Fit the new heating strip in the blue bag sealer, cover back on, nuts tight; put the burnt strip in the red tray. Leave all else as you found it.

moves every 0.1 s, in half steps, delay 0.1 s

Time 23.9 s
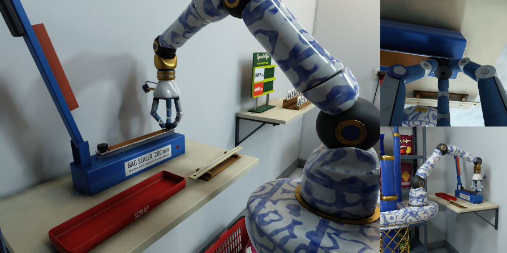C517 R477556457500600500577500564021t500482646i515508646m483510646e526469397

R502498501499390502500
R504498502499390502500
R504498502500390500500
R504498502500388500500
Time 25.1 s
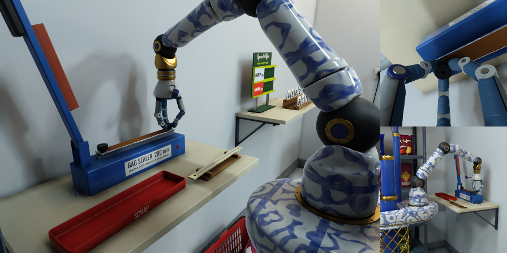C517 R477556457500600500401500485021t500482646i516508646m484510646e536468407

R500498504500390500500i483494491m514491492
R500498504500390500500
R500498504499388502500
R500498504499390502500
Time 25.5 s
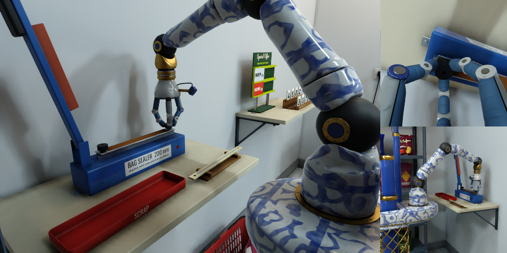C517 R478556457501600499436500423021t500482646i516509646m483510646e539468411

R498498504501390503500
R498498504502390501500
R499498502500390500500
R499498502500396500500
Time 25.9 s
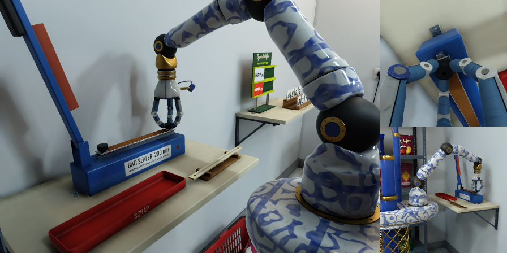C517 R478556457501600500513500401021t500483646i515510646m482510646e542470415

R499498502499436502500
hold
R500498500500496500500
hold
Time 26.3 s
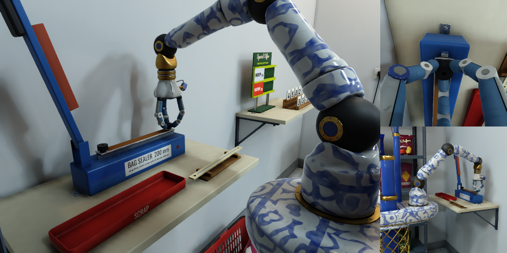C517 R477556457500600500541500409021t500483646i514510646m482510646e543470417

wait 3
Rt500510495i485491491m517491491
R500496500
hold
hold
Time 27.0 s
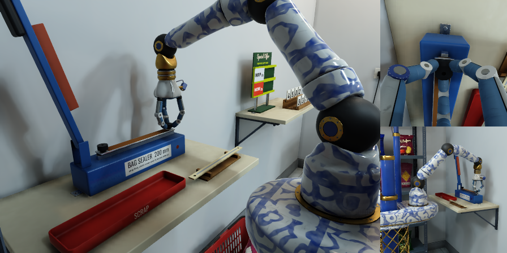C517 R477556457501600500541500409021t500483646i514510646m482510646e543470417

R500496500500502500500t500505498i492495496m509495496
Rt500500501i499500500m500499500
R500496500500504500500t500499500i501501500m499500500
R500498500500512500500t500499500i501501500m499501500
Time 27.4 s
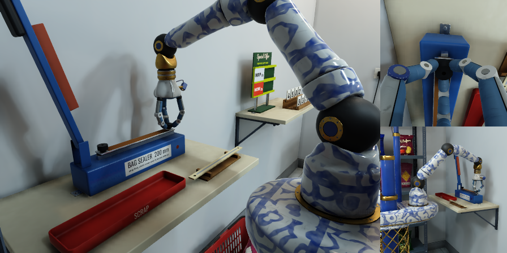C517 R477556457500600500540500408023t500482647i515510646m481511647e543470416

R500498500500548500500t500498499i501501499m499501499
R500500500500588500500t500497499i502501499m498501499
R500500500500608500500t500494500i506503500m495502500
R498500499501610498500t500494500i506503500m494502500
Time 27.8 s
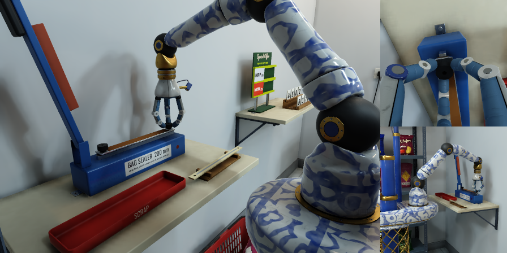C517 R477556457500600500496500400029t500479646i518511646m479513646e541469414

R500500500501612498500t500496501m497501501
R500500500500610500500i502501500m501500500
R501498498500610500500t500499500
R500498500500610500500t500499500
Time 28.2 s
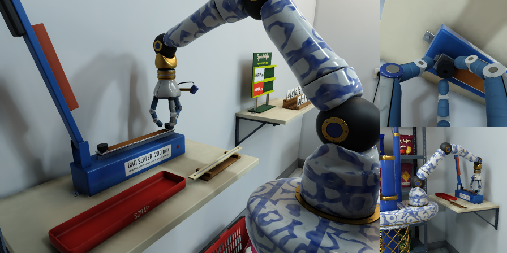C517 R477556457500600500423500436038t500474647i523514646m476514647e538468410

R500500500500610500500
R500500500500610500500
R500500500501612498500
R500500500499610497500
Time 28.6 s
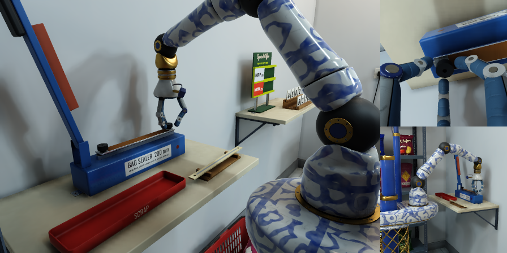C517 R477556457500600500401500514038t500473646i523514646m477514646e535467406

R500500500500610500500
R500500500500610500500
R500500500500610500500
R500500500500610500500
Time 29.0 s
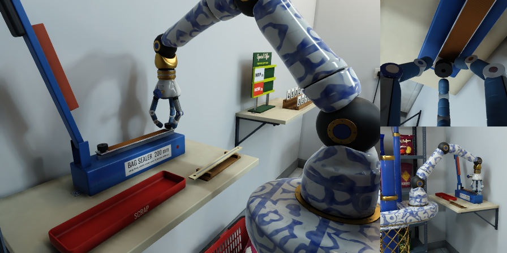C517 R477556457500600500444500583038t500473646i523514646m477514646e532468403

R501500498500610500500
R500498500500610500500
R500500500501612498500
R500500500501612498500
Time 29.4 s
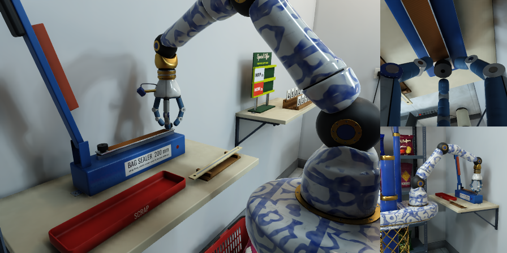C517 R477556457500600500533500594038t500473646i523514646m477514646e528468399

R500500500500612500500
R500498500500610500500
R500500500500610500500
R500500500500610500500
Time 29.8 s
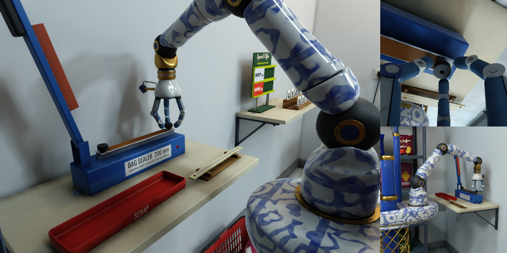C517 R477556458500600500588500548038t500473646i523514646m477514646e525469396

R501500498501610498500
R500500500501604498500
R500500500500564500500
hold
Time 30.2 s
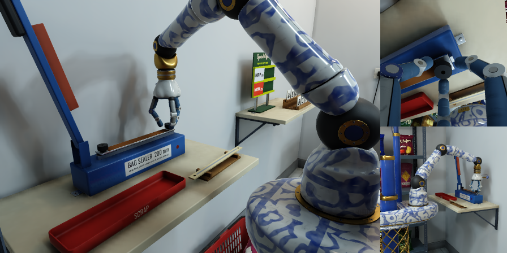C517 R477556457500600500596500473038t500473646i523514646m477514646e522470393

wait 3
R500500500500500500500
hold
hold
Rt500505500i496497500m504497500
R500498500500498500500t500510500i491495500m509495500
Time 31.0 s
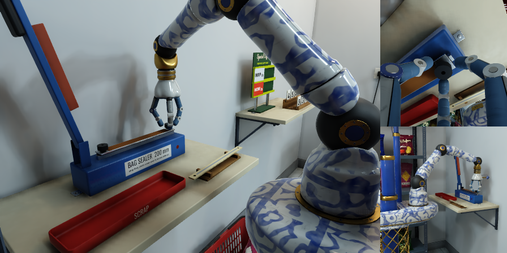C517 R477556457500600500595500470036t500474646i523514646m478513646e521470393

Rt500502499i497498499m503498499
R500500500500498500500t500506498i492495497m509495497
R500500500500498500500t500510496i488493494m513492493
R500500500500496500500t500508497i491494496m511494495
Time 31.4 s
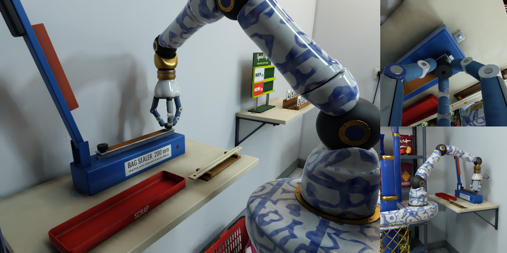C517 R477556457500600500596500471023t500481645i516509645m483510646e521470393

R500498500500496500500t500505498i494496497m508495496
R502498501500488500500t500506497i493496496m510494495
R502498501500452500500
R502498501500412500500
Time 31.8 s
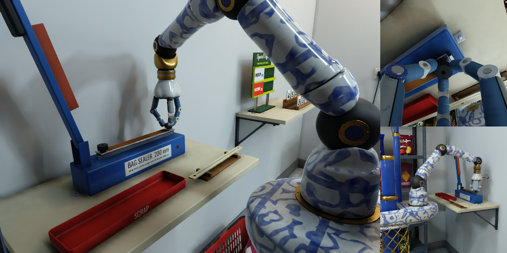C517 R477556457500600500600500497022t500481645i515509645m482509646e522470394

R500498500500392500500t500507497i492496497m512495495
R500498500500390500500t500509496i491495496m513494494
R502498501499390502500t500510496i489494495m515494493
R502498501499390502500t500511495i488493494m515493492
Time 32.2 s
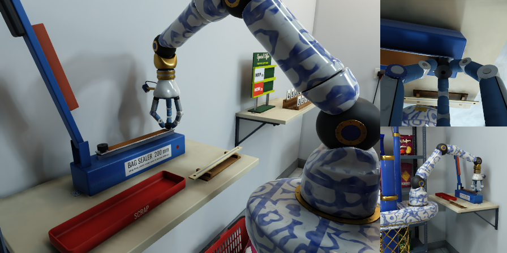C517 R477556457500600500577500564022t500481645i515509645m483509646e526469397

R502498501500390500500
R501498503500390500500
R501498503499390502500
R503498504499390502500
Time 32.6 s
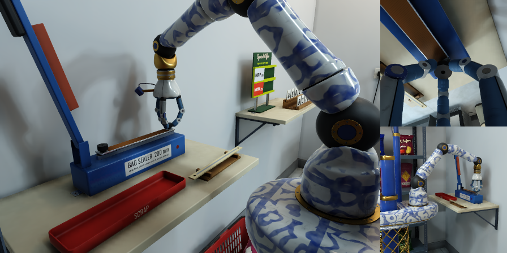C517 R477556457500600500495500600022t500480646i516508645m483509645e530468401

R503498504500390500500
R501498503500390500500
R501498503500390500500m513494494
R503498504499390502500
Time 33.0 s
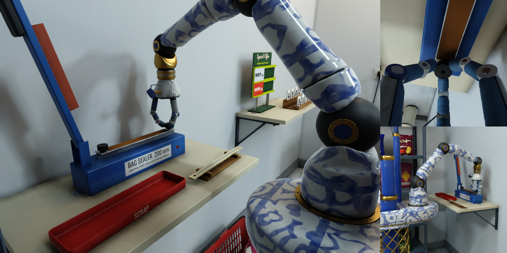C517 R477556457500600500429500571022t500480646i516508645m484509645e533468404

R503498504499390502500
R503500504502388501500
R501500503502390501500
R501498503500390500500
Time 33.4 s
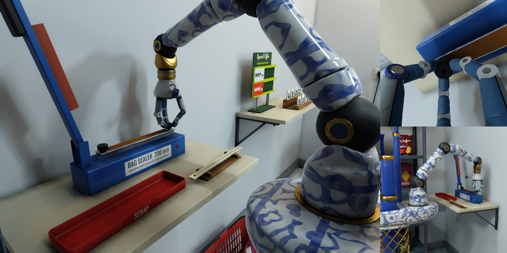C517 R477556457500600500400500495022t500481645i516509645m484510646e536467407

R500500504500390500500
R500500504500390500500i486494493m513492493
R501498503500390500500
R501500503500390500500
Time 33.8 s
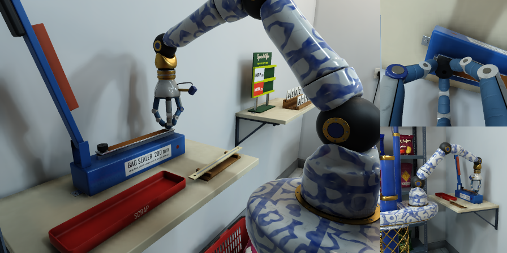C517 R477556457500600500436500423022t500482645i516510645m484510646e539468411

R501500503499390502500
R501498503499388502500
R501500503500390500500
R501500503502398501500
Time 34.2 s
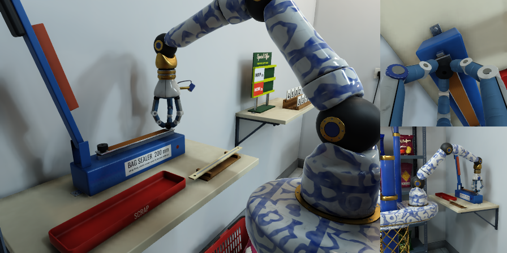C517 R477556457500600500514500401022t500482645i515510645m483510646e542470415

R502500501500436500500
R502500501500476500500
Rt500509496i488491493m516493492
hold
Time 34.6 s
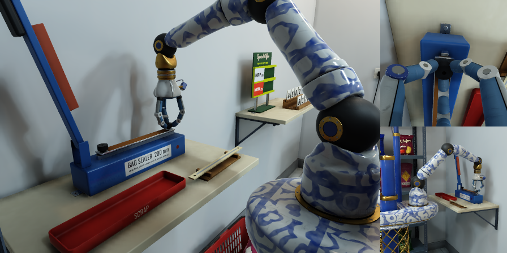C517 R477556457500600500542500409022t500482645i515510645m482510646e543470416

Rt500506497i491493495m513495494
R502500501500502500500t500502499i497498498m504498498
R502500501500504500500t500499500i500501500m499500500
Rt500499500i501501500m499500500
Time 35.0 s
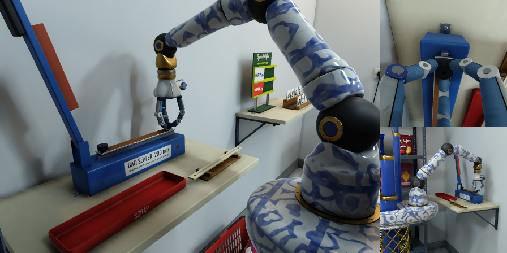C517 R477556457500600500541500409024t500481645i516510645m481511646e543470416

R500500500500512500500t500498500i501501500m499500500
R500500500500548500500t500498500i502501500m498501500
R500500500500584500500t500497500i503502500m497501500
R498500499500600500500
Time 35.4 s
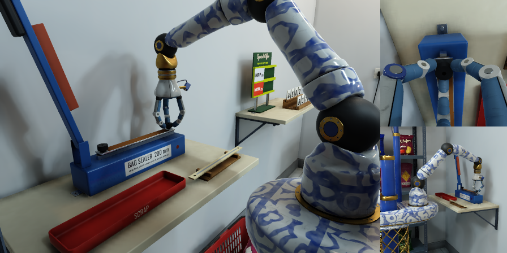C517 R478556457500600500508500400029t500478645i518512645m479512646e542469415

R500500500501604498500
R500500500499604497500t500499500i502501500
R500498500500604500500t500498501i503501501m499501500
R500498500500604500500t500497501
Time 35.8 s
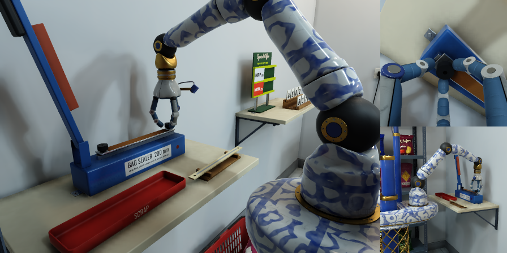C517 R477556458500600500435500424033t500477645i520513645m477512647e539468411

R501500498500604500500i502500501
R500500500500606500500
R500500500500604500500t500499500i501500500
R500500500500604500500i501500500
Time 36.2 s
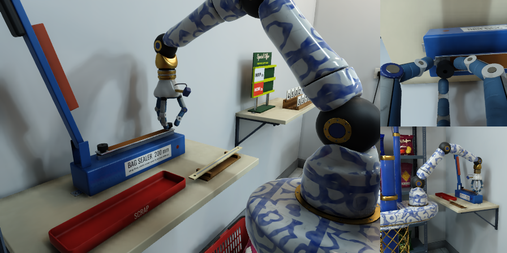C517 R478556457500600500400500492036t500474646i522513646m477513647e536467407

R500500500498604499500
R500498500498604499500
R500500500501604498500
R500500500501604498500
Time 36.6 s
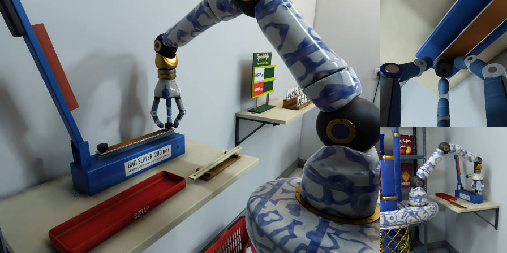C517 R477556457500600500424500565037t500474646i523513646m477513647e533467404

R500500500500604500500
R500500500500604500500
R498500499500606500500
R498500499500604500500
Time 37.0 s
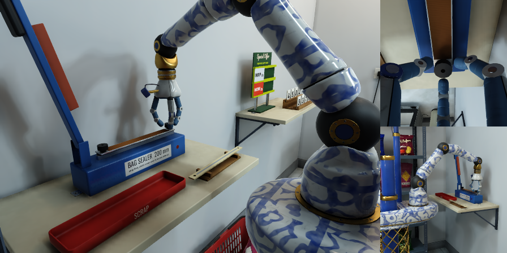C517 R477556457500600500503500600037t500474646i523513646m477513647e530468401

R500500500501604498500
R502500501501604498500
R500498500500604500500
R501498498500604500500
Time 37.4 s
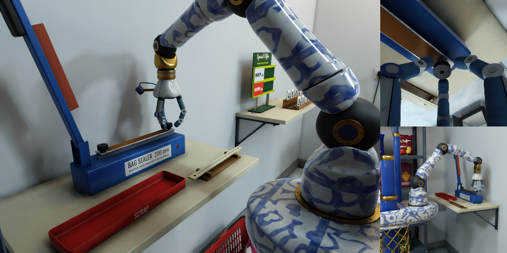C517 R477556458500600500565500576037t500474646i523513646m477513647e527468398

R501500498500596500500
R500500500500560500500
R500500500500522500500
hold
